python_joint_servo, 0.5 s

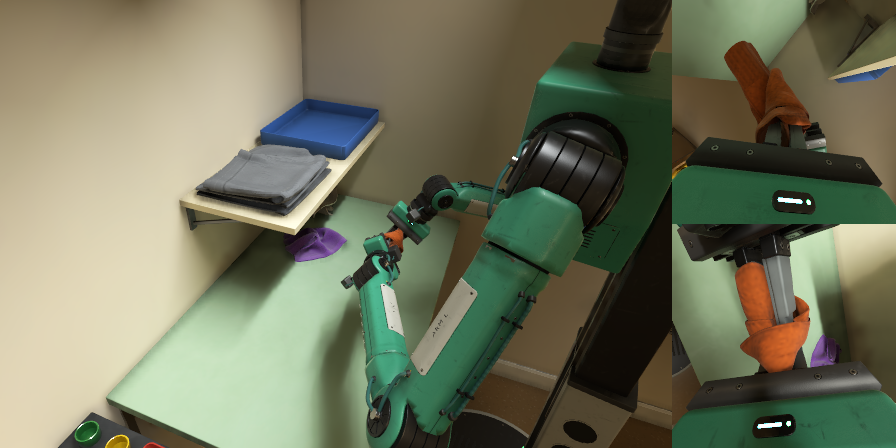R joints -1 19 -38 123 10 -72 124, 440 -45 235, 49 36 -79, 83 7 55, 14. L joints 12 36 -56 110 -98 22 66, 422 -23 261, 26 -92 -28, 55 -9 83, 8. Torso joints 920. Base. Camera 63 836 953, 43 -71 -56, -85 -53 2
right.servo_j([-0.015, 0.334, -0.666, 2.140, 0.169, -1.249, 2.171])
right.gripper.move(0.014)
left.servo_j([0.218, 0.625, -0.974, 1.928, -1.713, 0.377, 1.144])
left.gripper.move(0.008)
torso.move(0.920)
base.move(0.000, 0.000, 0.000)

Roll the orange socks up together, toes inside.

right.servo_j([-0.015, 0.328, -0.672, 2.143, 0.168, -1.254, 2.174])
right.gripper.move(0.012)
left.servo_j([0.223, 0.712, -0.992, 1.978, -1.629, 0.341, 0.868])
left.gripper.move(0.009)
base.move(0.000, 0.000, 0.001)
